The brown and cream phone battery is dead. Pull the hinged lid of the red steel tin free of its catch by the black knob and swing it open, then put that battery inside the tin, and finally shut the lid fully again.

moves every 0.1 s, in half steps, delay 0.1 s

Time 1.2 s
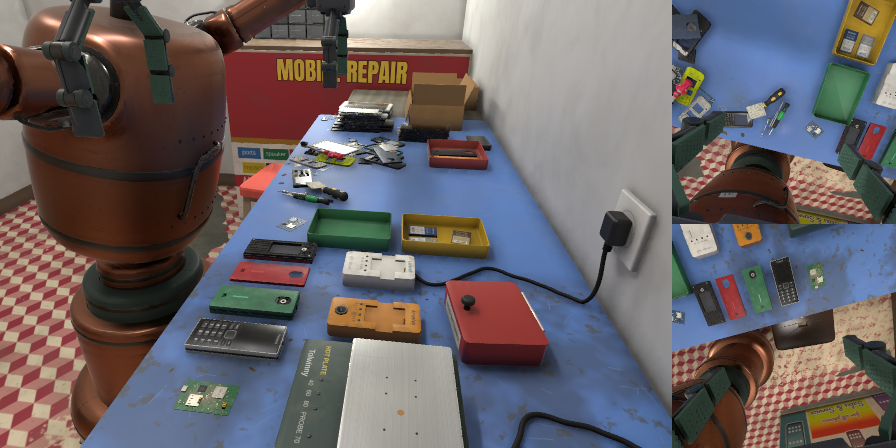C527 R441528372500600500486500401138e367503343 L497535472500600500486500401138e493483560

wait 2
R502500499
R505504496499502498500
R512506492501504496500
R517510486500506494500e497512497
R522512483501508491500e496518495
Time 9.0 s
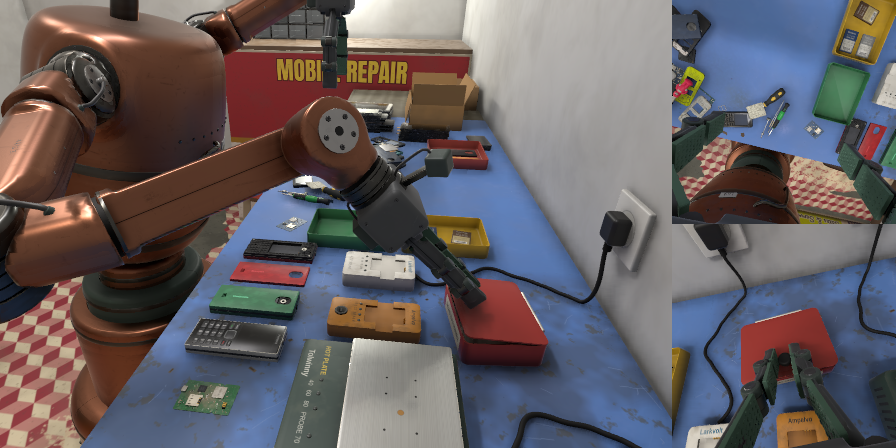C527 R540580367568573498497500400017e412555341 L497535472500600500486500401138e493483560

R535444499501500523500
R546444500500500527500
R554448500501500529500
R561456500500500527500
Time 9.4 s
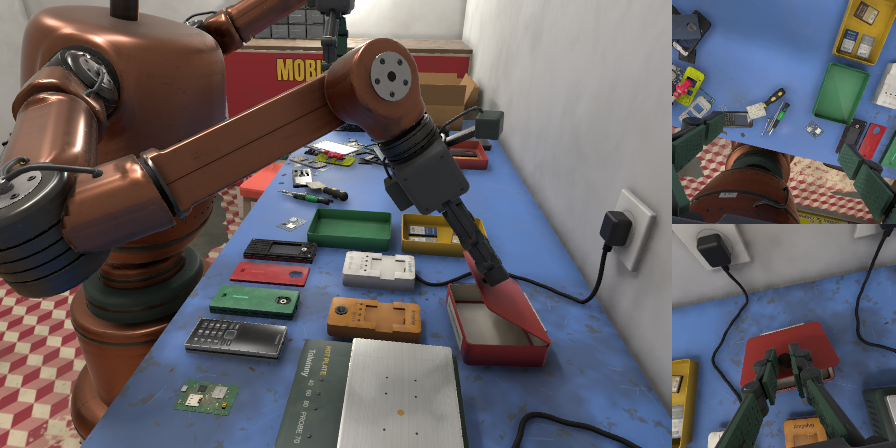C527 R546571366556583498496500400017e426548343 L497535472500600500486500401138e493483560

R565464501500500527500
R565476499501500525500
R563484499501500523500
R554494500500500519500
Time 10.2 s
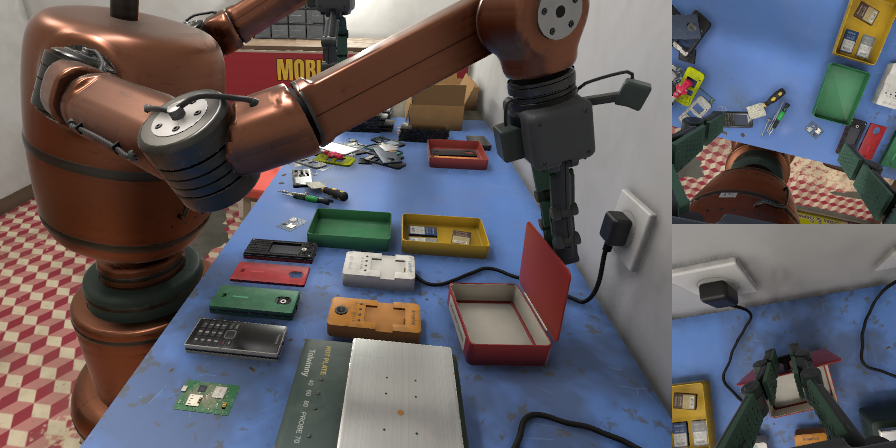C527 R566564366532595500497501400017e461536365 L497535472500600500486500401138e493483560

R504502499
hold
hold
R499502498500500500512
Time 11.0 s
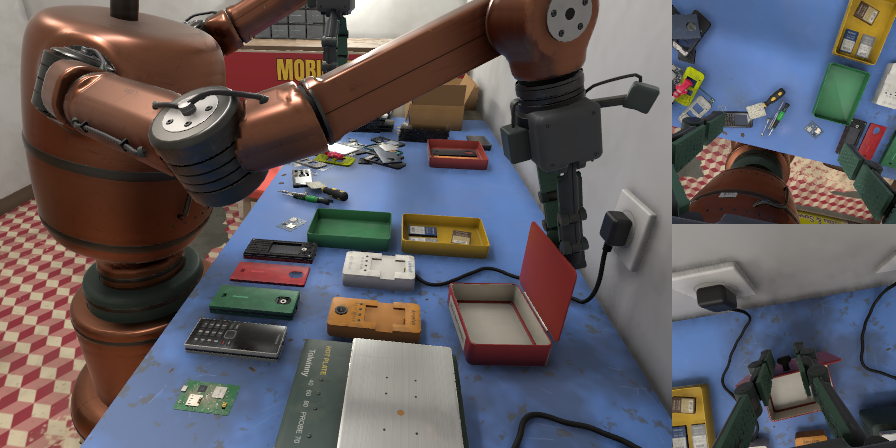C527 R567565366531595499496500400029e463535367 L497535472499600500486500401138e493484560

hold
R497490499
R492476500
R484452503500500500506
R473428508
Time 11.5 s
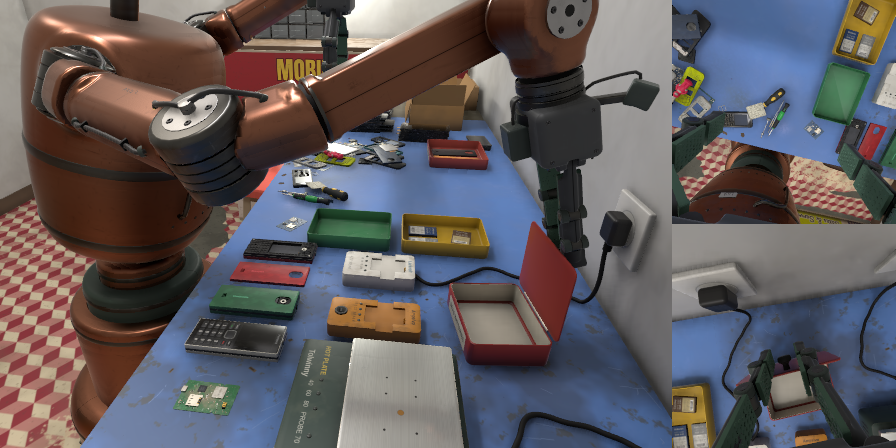C527 R567564366531595499496500400029e463534367 L497535472499600500486500401138e493484560

R466432532501504502510
R462460566502508506500
R466502599502512512506e504496505
R473528613502514514500e509496510
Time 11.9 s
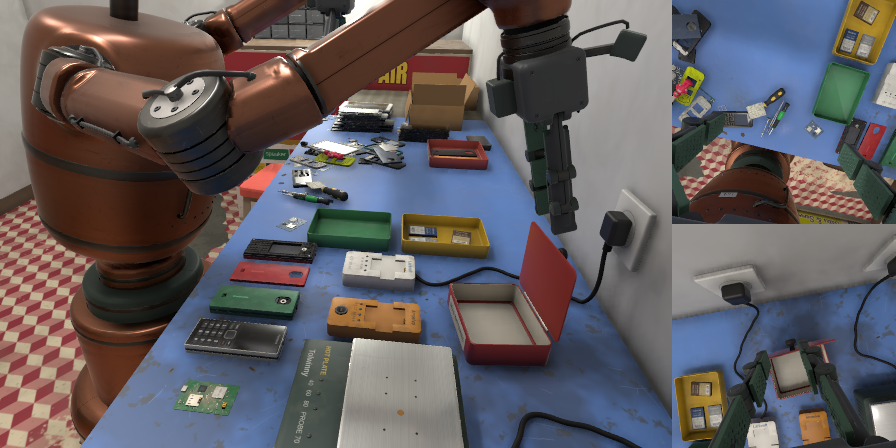C527 R561553371530595498494500400040e462531366 L497535472500600500486500401138e493483560

R478542618502514514505e513492515
R482550617504514513500e519496521
R488554615504514513505e527506531
R491558612504514513500e530504537
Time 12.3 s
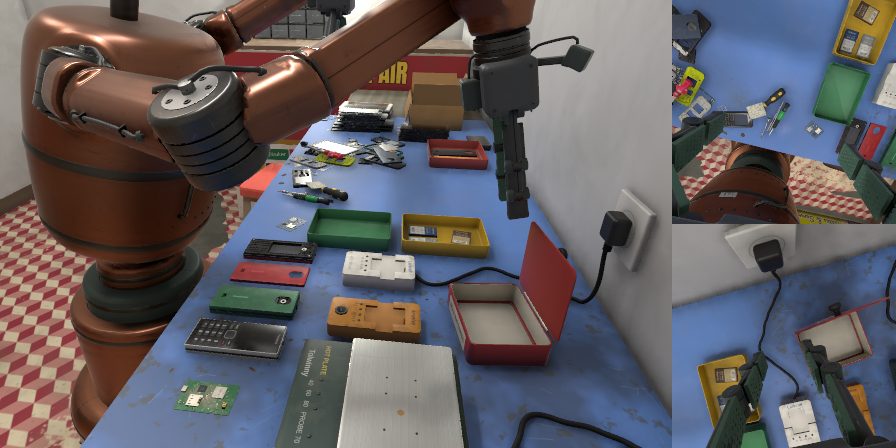C527 R557559391523597497485500401049e464530368 L497535472500600500486500401138e493483560

R494558613504512511505e534502542
R495556611502512512500e533504546
R493552605503512510504
R494548594503512510500
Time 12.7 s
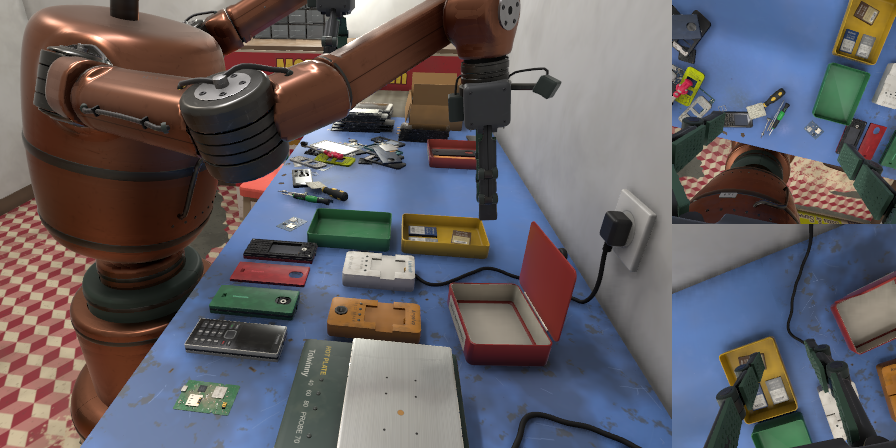C527 R556570411515599497477500403057e470531375 L497535472500600500486500401138e493483560

R496538575502510508500
R496526556502506506500
R498514534501504504500
hold
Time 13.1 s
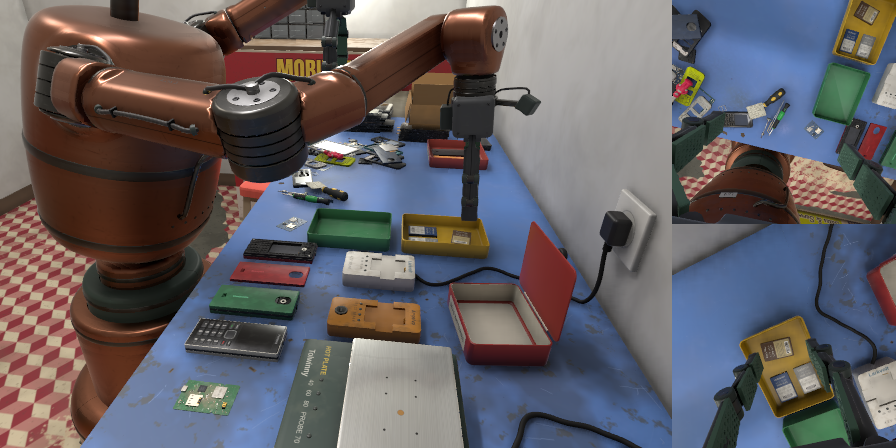C527 R556577426509600497471500404061e475534383 L497535472500600500486500401138e493483560

R499502504
hold
hold
R499512503
R497526503
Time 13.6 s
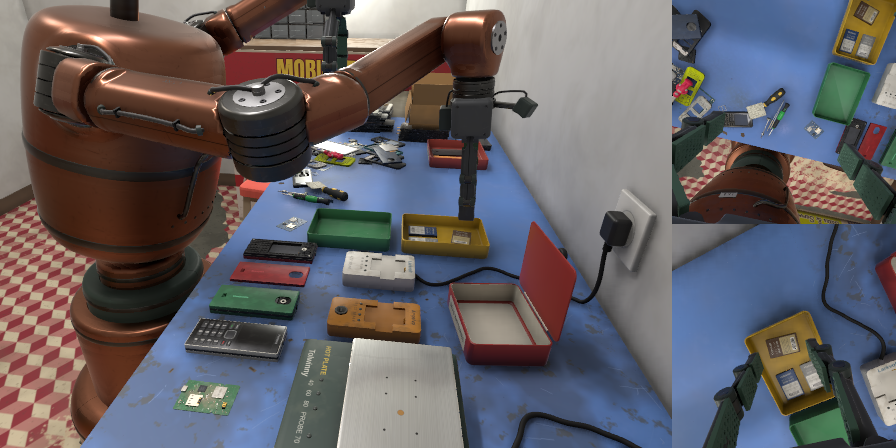C527 R556578428508600497470500405061e476535384 L497535472500600500486500401138e493483560

R497544503
R499552503
R499556503500502500500
R501548502
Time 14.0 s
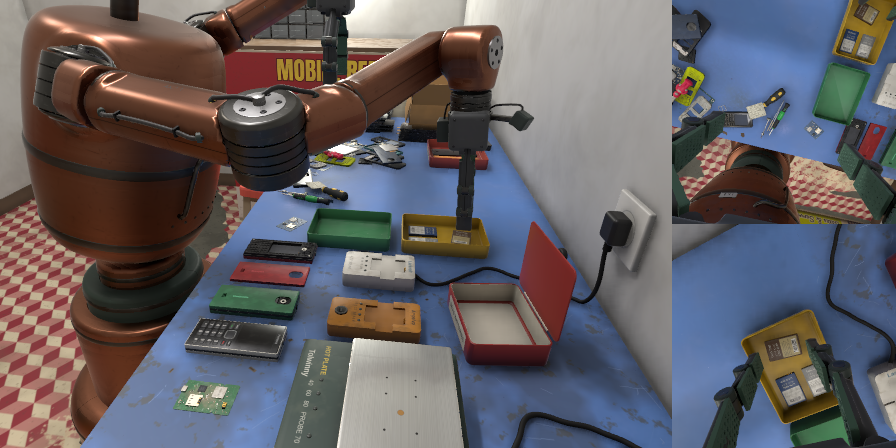C527 R555585428508600497470500405061e475538384 L497535472500600500486500401138e493484560

R498538501
R500526500
R500514500
hold
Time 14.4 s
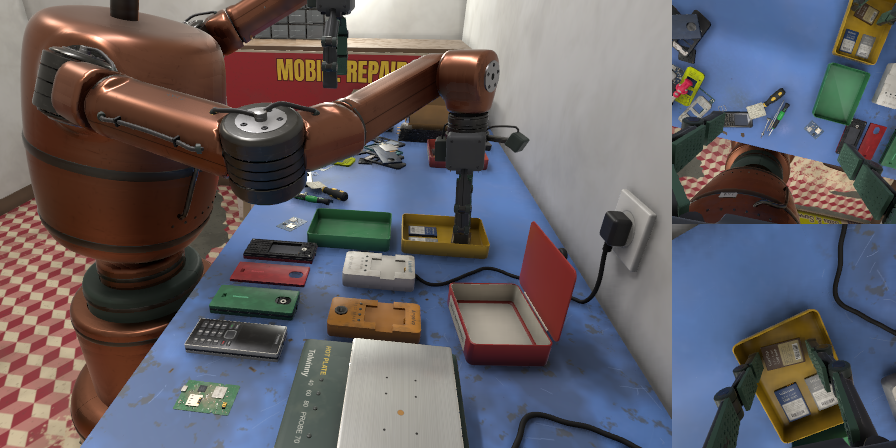C527 R555592428508600497469500405061e475543384 L497535472500600500486500401138e493484560

hold
R498498501500500500487
hold
hold
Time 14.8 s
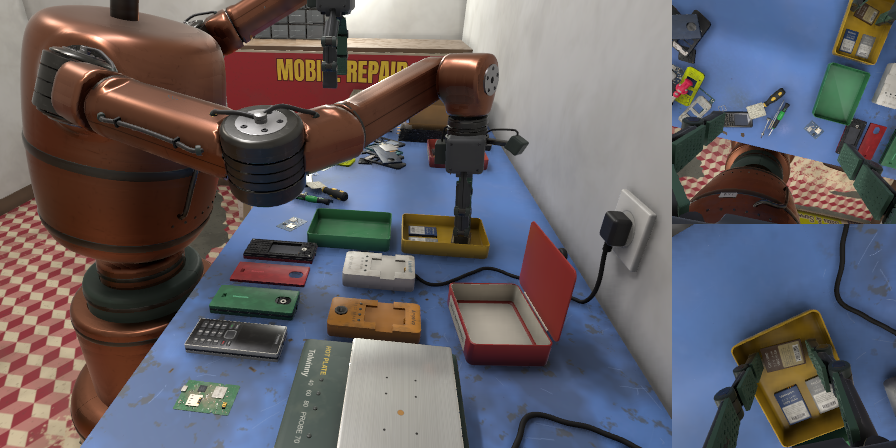C527 R555593428508600497469500405059e475543384 L497535472500600500486500401138e493483560

hold
hold
hold
R500500500500500500493
R500500500500500500504
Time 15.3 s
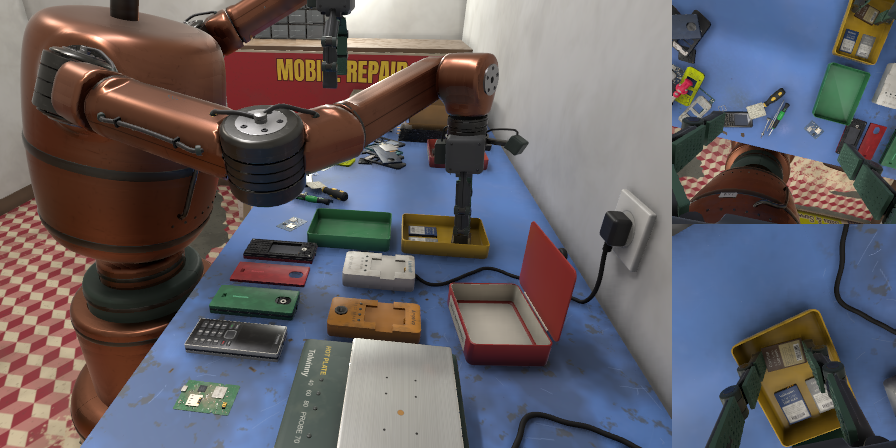C527 R555593428508600497469500405052e475543384 L497535472500600500486500401138e493483560

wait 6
R498500501
hold
hold
R498486501
R500468500
R499438498
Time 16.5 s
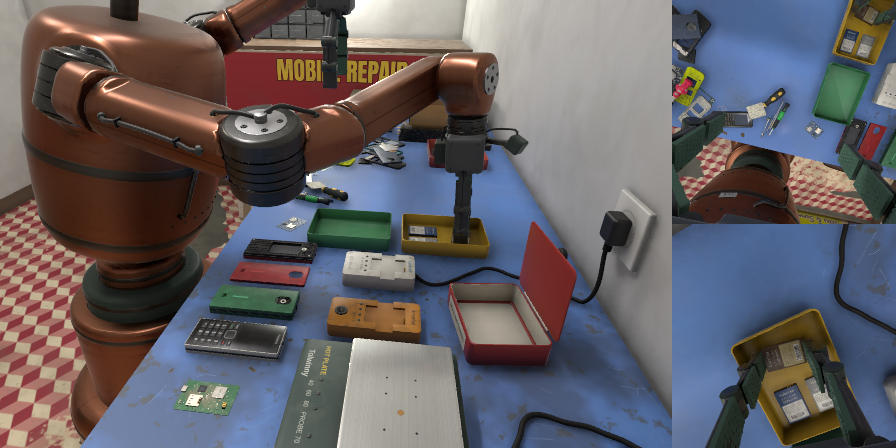C527 R555592429508600497469500405052e475543384 L497535472499600500486500401138e493484560

R499420490500498500500
R495420464500494500500e492454480
R493436431500490500500e480460462
R490464402500488500500e466474446
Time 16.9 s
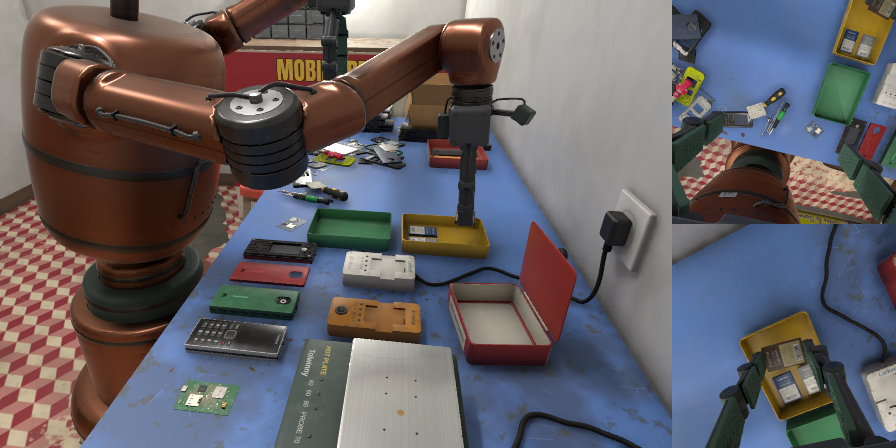C527 R555579425509600497471500404052e475537383 L497535472500600500486500401138e493483560

R488486388500486500500
R486502383500484500500
R488504380500484500500
R488504380498484501500
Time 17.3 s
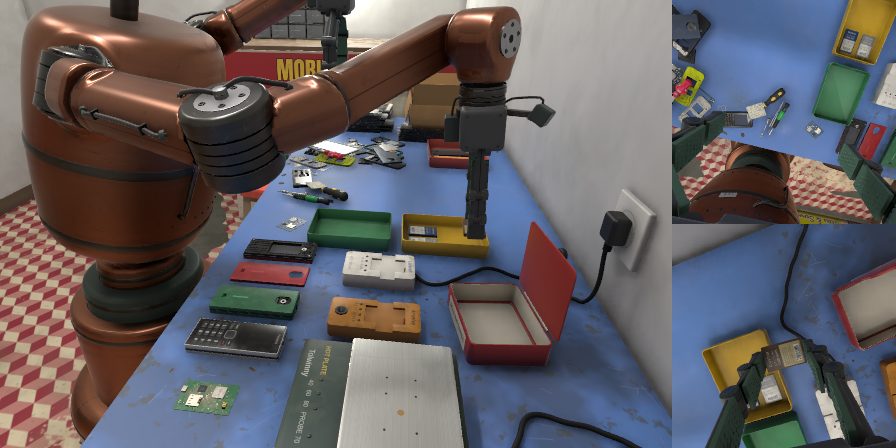C527 R553577405509600499480501402052e468534373 L497535472500600500486500401138e493484560

R488504380498484501500
R488504382498484501500
R489504384500486500500
R489502397500488500500
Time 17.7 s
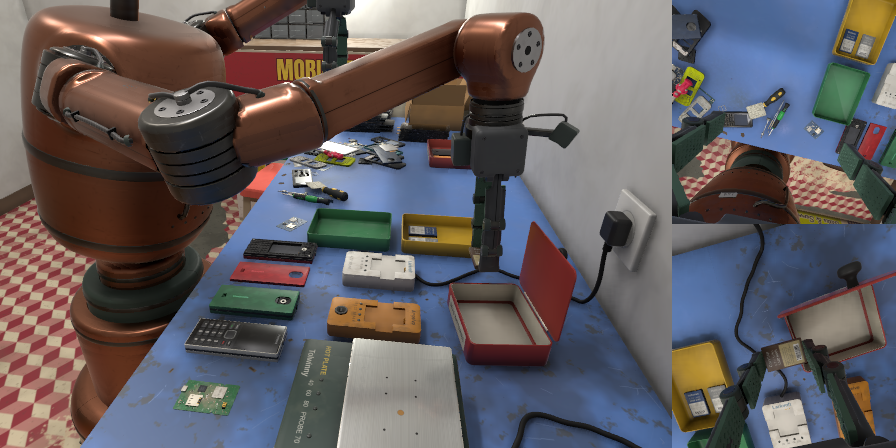C527 R551578384509600499490500400052e461534365 L497535472500600500486500401138e493484560

R489502411499488498500e475490474
R492502435497490499500e482490483
R494500456
R497500478
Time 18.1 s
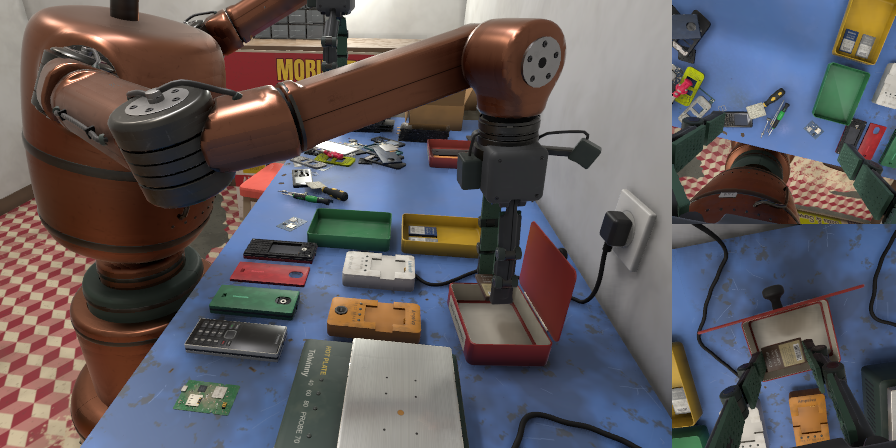C527 R549578369509600500497500400052e456532360 L497535472500600500486500401138e493484560

R499498490
hold
hold
hold
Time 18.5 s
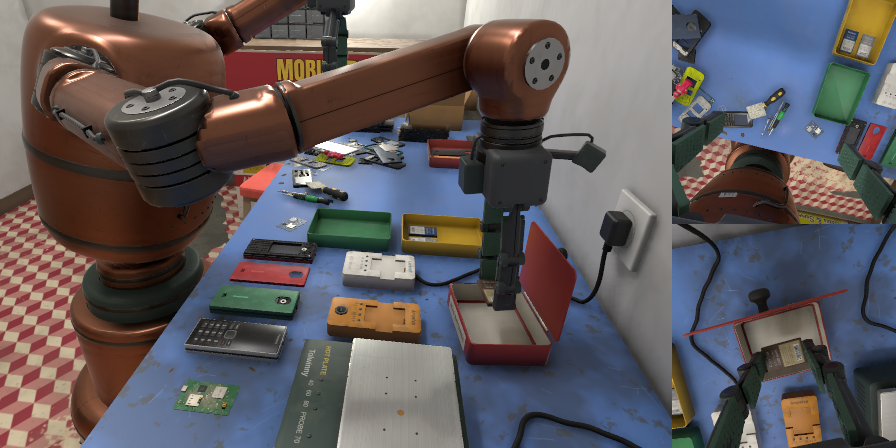C527 R549578366509600500497500400052e455532359 L497535472500600500486500401138e493484560

R501512502500498500500
R501526502
R501544502
R500552500
R498554501
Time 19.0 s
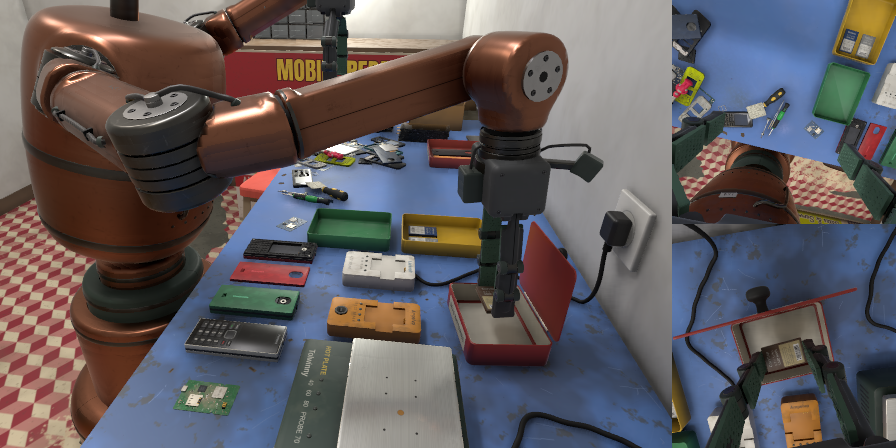C527 R549582367509600500498500400052e455534359 L497535472500600500486500401138e493484560

R498548501
R501536502502500499500
R500526500503500501510
hold
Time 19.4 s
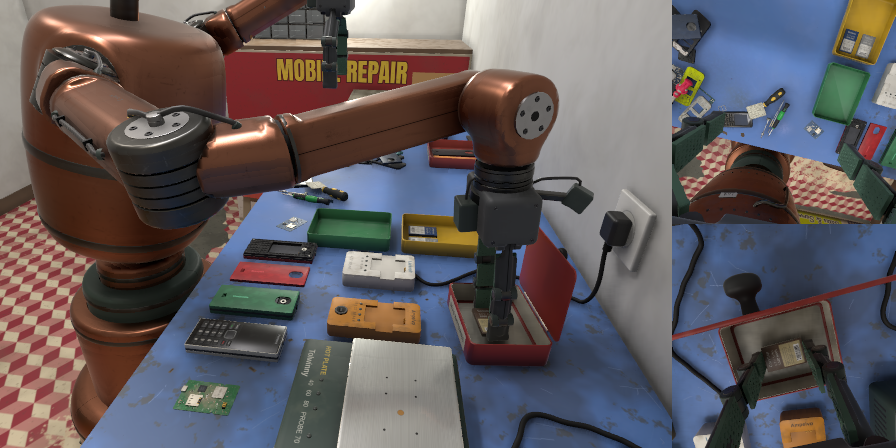C527 R549591367509600500498500400052e455538359 L497535472500600500486500401138e493484560

R498504501500500500500
hold
hold
R500500500
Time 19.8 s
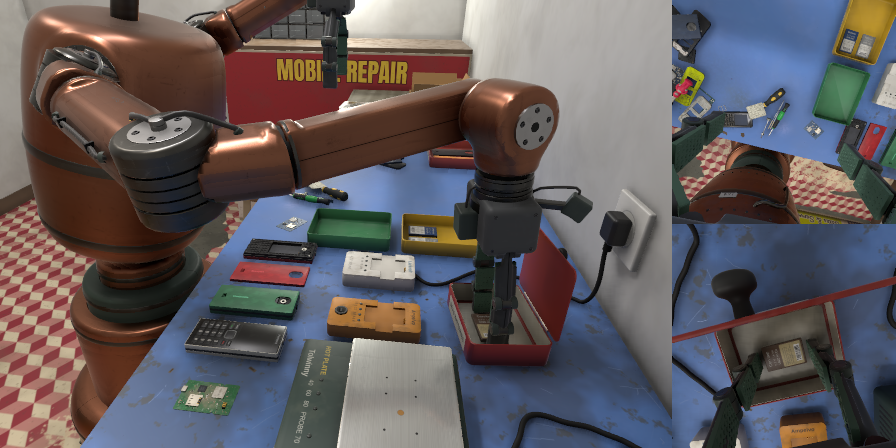C527 R549593367509600500498501400062e455539359 L497535472500600500486500401138e493483560

R500500500
hold
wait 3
R500480500
R500460500500500500495
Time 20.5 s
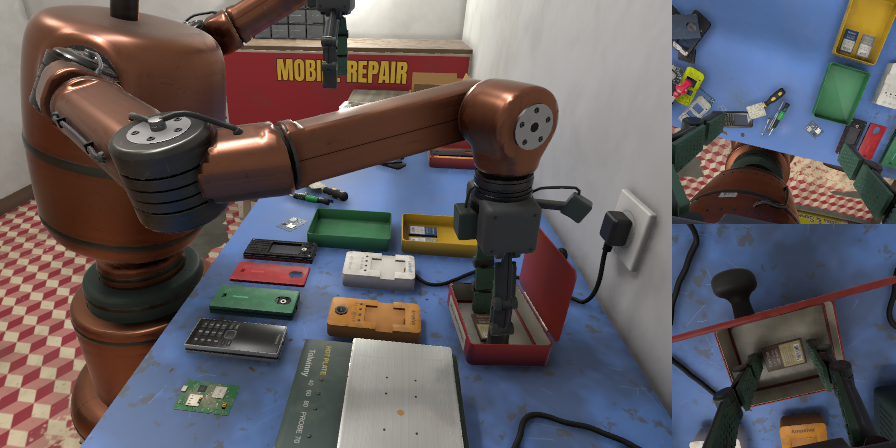C527 R549593367509600500498501400062e455539359 L497535472500600500486500401138e493484560

R502428499499500496500
R503406501500500492485
R506386500500500487500e489450491
R508376500499500484482
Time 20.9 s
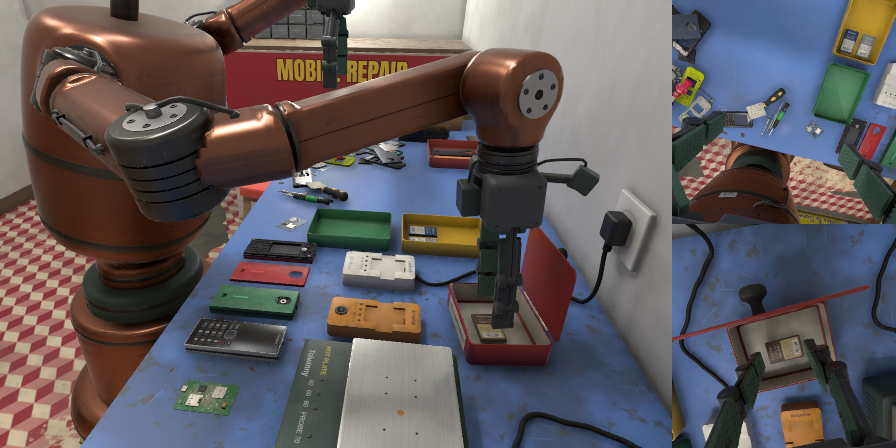C527 R549583367511599500498500400053e455535359 L497535472499600500486500401138e493484560

R514370498500500479500
R521378502500500479489
R544412499500500479500
R565452501500500481500
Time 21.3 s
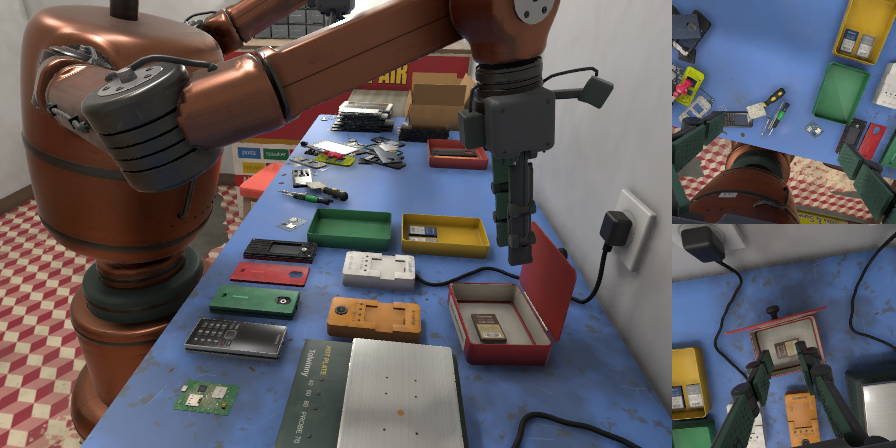C527 R552560366522597500498500400031e453526357 L497535472500600500486500401138e493483560

R570486501500500485500
R552500500499500490500
R529500499
R511500501
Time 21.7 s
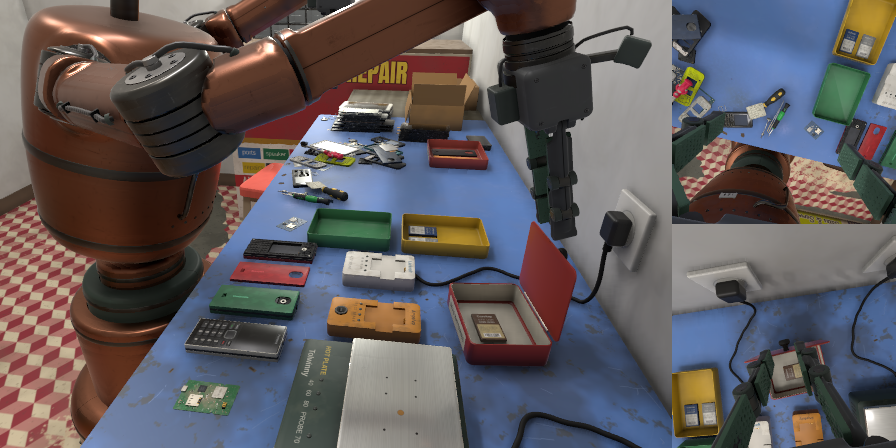C527 R563555366531595500499501400031e458524362 L497535472500600500486500401138e493483560

hold
hold
hold
R502510499499502498500
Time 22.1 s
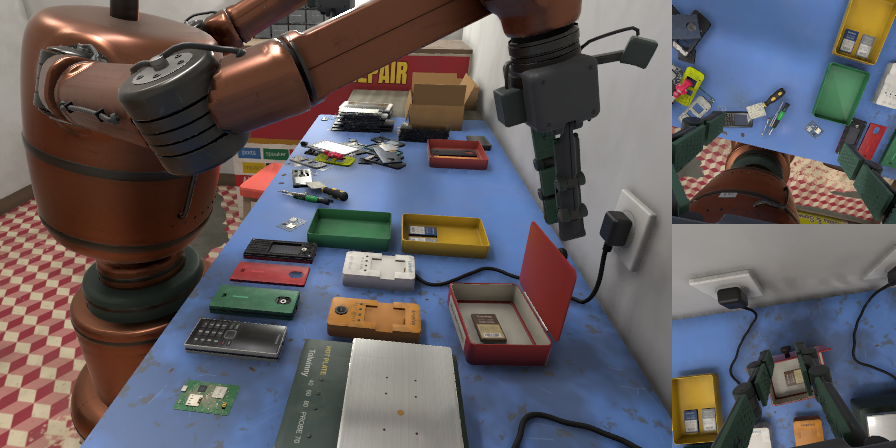C527 R564555366532595500499500400031e459524363 L497535472500600500486500401138e493483560

R506524498
R510540499
R512546498
R513540500
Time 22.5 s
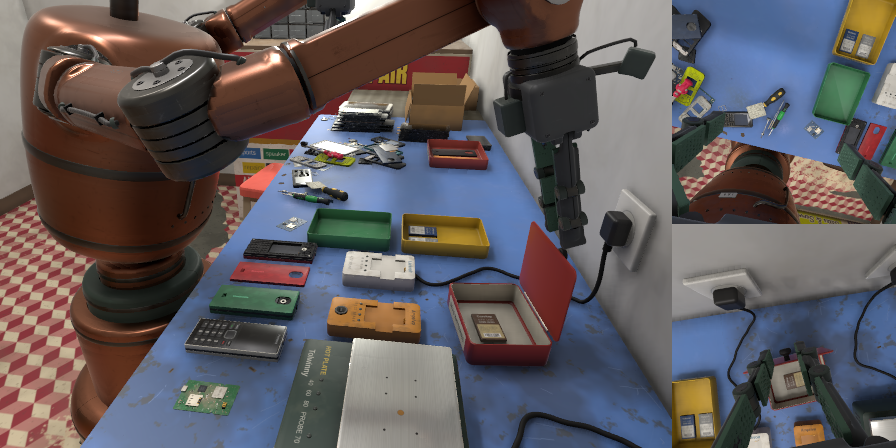C527 R565558366533594499498500400031e459526363 L497535472500600500486500401138e493483560

R509530501
R504516501
Re497498497
hold
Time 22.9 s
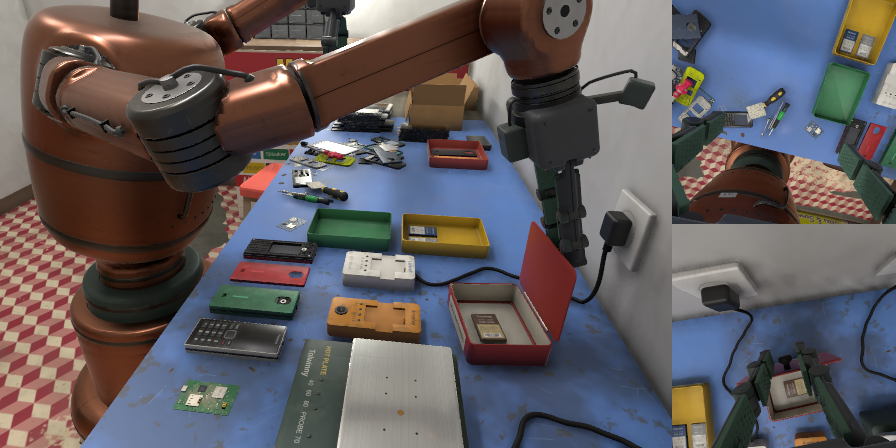C527 R567565366533594499498500400031e460529363 L497535472500600500486500401138e493483560

R500498500501500497485
hold
R500500500500500500500
hold
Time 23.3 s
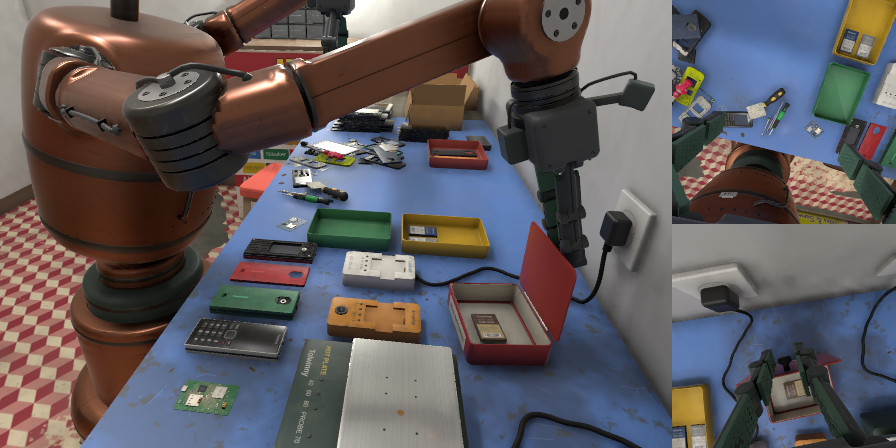C527 R567565366534594500498500400024e459529363 L497535472500600500486500401138e493484560

R499498503
R499498503500500500497
hold
hold
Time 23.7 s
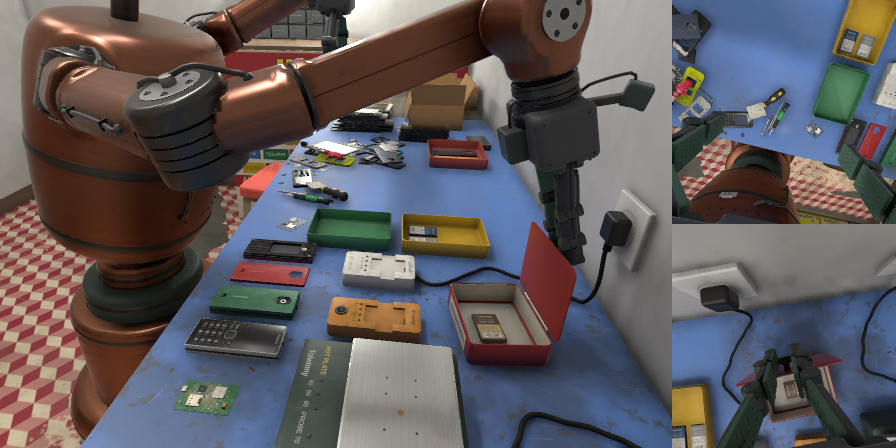C527 R567565366533594499498500400017e459529363 L497535472500600500486500401138e493484560

hold
hold
hold
R500496500
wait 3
R490498501501500496500
R482496502500500494500
R465498501500500487500
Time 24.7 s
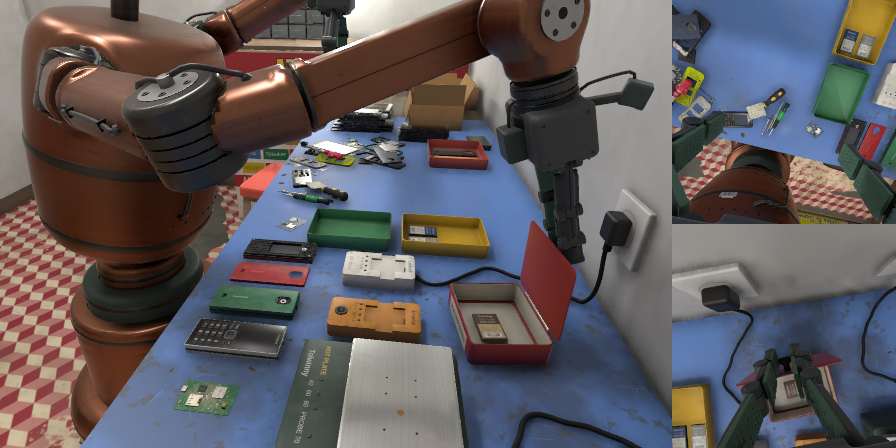C527 R567565366534594499498500400017e459529363 L497535472499600500486500401138e493484560

R454500500499500484500
R439508500500500479500
R433516500500500475500
R431526501500500473500
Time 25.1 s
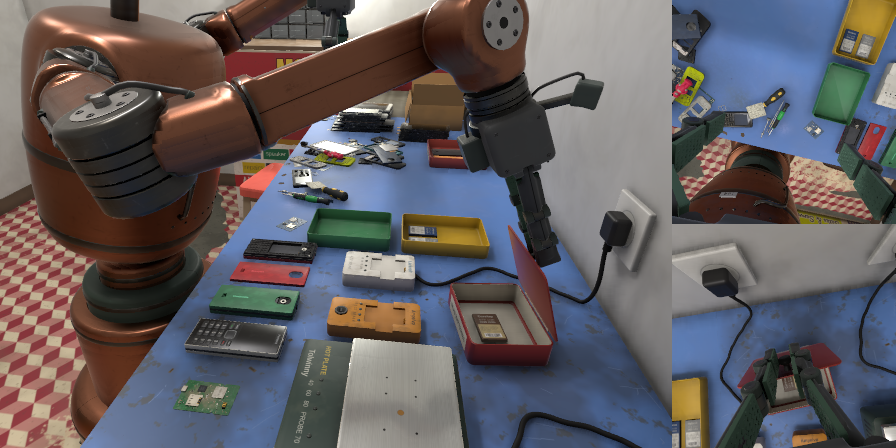C527 R558565366544590498497500400017e447532353 L497535472499600500486500401138e493484560

R434536502500500473500
R442544501500500475500
R450548501501500477500
R461548502502500479500e419496475
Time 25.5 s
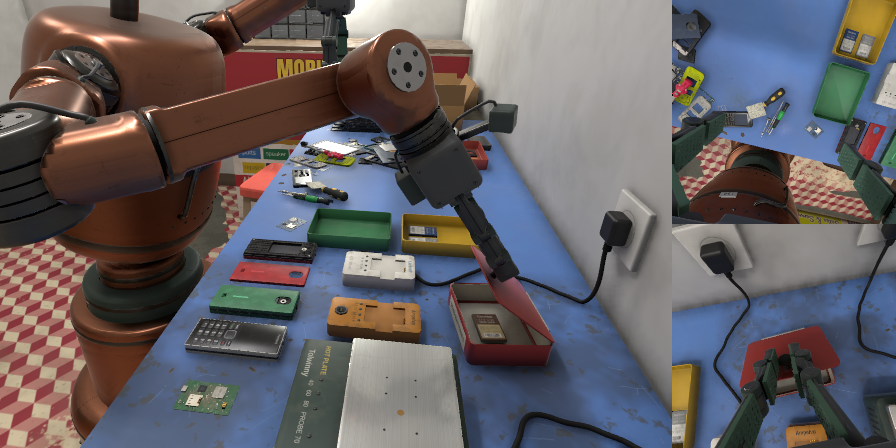C527 R547571367559581498497500400017e426534342 L497535472499600500486500401138e493484560

R471544501500498481500
R480536502500498485500
R486528502501498489500
R492520502500500494500
